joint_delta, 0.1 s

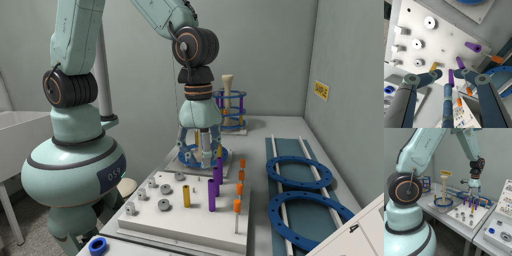R joints 13 22 111 1 42 -11, 442 -107 112, 1 -1 -100, 100 -4 1, 27, tips 0 -21 147, 19 11 146, -19 11 147. Torso joints 313. Base. Camera 560 -535 349, -29 90 -33, 96 29 -6

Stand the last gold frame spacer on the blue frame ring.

R541504537511464338499t500500500i500500500m500500500 B500500500
